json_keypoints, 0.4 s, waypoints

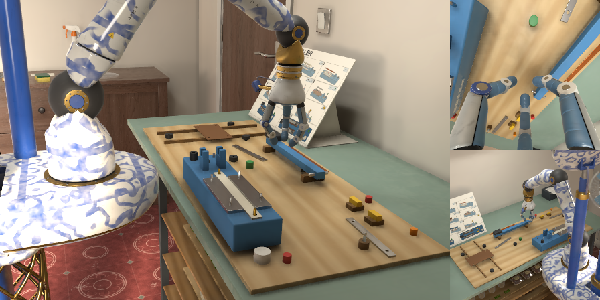R 530 -22 120, -2 0 -100, 100 1 -2, 31, tips 0 -24 147, 20 12 146, -20 12 146. Base. Camera 18 -1032 470, 32 89 -32, 94 -33 2
{"arm": {"points": [532.0, -21.9, 240.3, 504.0, -22.2, 120.9, 555.2, -21.9, 119.8], "thumb": [0.0, -24.2, 146.9], "index": [20.4, 11.8, 146.3], "middle": [-19.9, 11.5, 146.4]}, "base": [0.0, 0.0, 0.000]}

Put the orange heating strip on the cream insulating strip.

{"arm": {"points": [639.7, 78.7, 207.3, 612.7, 78.9, 87.6, 664.5, 79.3, 87.1], "thumb": [0.0, -23.8, 146.4], "index": [21.2, 12.1, 146.5], "middle": [-20.6, 12.1, 146.6]}, "base": [0.0, -0.1, 0.000]}
